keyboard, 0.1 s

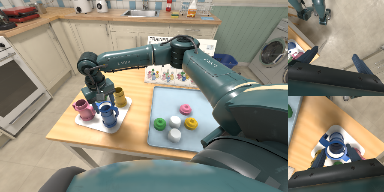R -172 400 332, 1 100 -1, -79 0 -62, 63. L -429 153 -73, 0 100 0, -85 0 -53, 110. Base. Head -32 45. Camera 525, 0 71 71, 100 0 0

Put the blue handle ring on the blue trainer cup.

R> f6 x9
